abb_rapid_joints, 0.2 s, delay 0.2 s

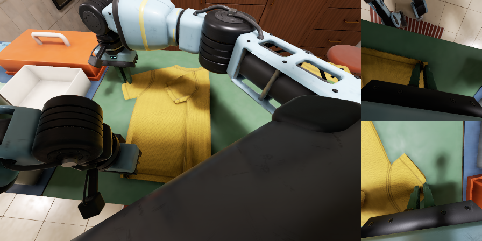R joints 119 6 -85 49 84 -91 78, 655 -72 14, 0 0 -100, 58 81 0, 11. L joints 132 20 -102 126 -88 77 -110, 349 39 14, 0 -1 -100, 58 82 -1, 11. Torso joints 329. Base. Head -30 58. Camera 198 -34 395, 46 -27 -85, -50 -87 0
T_ROB_R: MoveAbsJ [118.5,6.3,-85.4,49.3,84.4,-90.9,78.3], vmax, fine, tool0;
T_ROB_R: g_MoveTo 10.5;
T_ROB_L: MoveAbsJ [131.8,20.0,-102.4,126.0,-88.3,77.0,-110.4], vmax, fine, tool0;
T_ROB_L: g_MoveTo 10.8;
Set_torso [328.8];
Set_base [0.0,0.0,0.0];
Set_head [-30.0,57.9];

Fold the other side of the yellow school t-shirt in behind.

T_ROB_R: MoveAbsJ [118.3,7.8,-85.6,51.8,84.2,-91.0,79.2], vmax, fine, tool0;
T_ROB_R: g_MoveTo 5.2;
T_ROB_L: MoveAbsJ [132.3,18.8,-103.2,125.7,-88.0,76.2,-109.7], vmax, fine, tool0;
T_ROB_L: g_MoveTo 4.2;
Set_torso [327.6];
Set_head [-29.9,57.9];
